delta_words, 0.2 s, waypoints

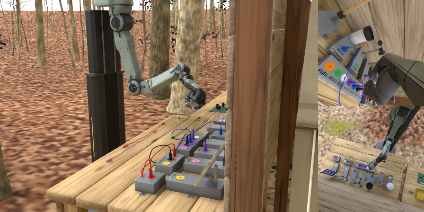R 177 430 1779, -28 81 -52, 82 -8 -56, 1, tips 23 40 129, 25 66 132, 8 54 76, -14 52 67. Base. Camera 625, 0 23 97, 100 2 0

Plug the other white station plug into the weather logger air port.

R right 11 down 41 away 6 tipnear 6 ccw 12 tipleft 5 close 1t501511495i502489494m500500500r500500500 B500500500
